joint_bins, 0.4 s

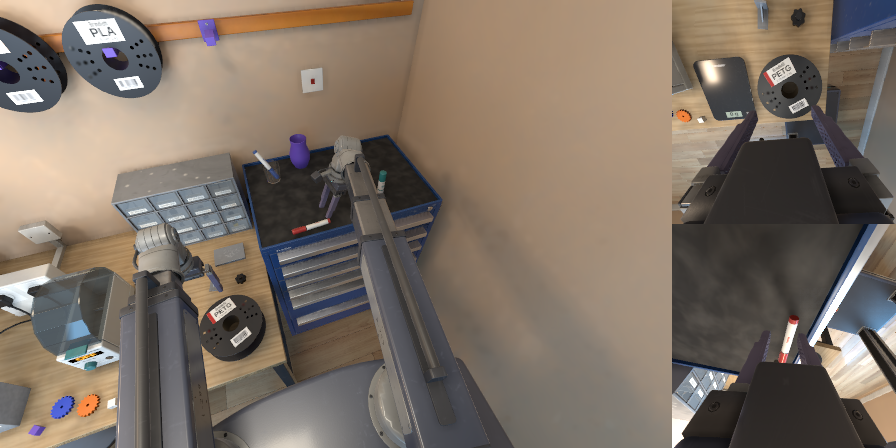R joints 10 91 102 17 -92 71, 638 -201 1018, 1 30 -95, -99 -15 -6, 40. L joints 5 2 16 0 -90 -5, 466 207 1008, 0 0 -100, 0 -100 0, 80. Torso joints 757. Camera 33 -26 1702, 60 -21 -77, -33 -94 0

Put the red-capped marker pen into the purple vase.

130 127 127 129 122 140 126 128 128 128 128 128 128 255 128
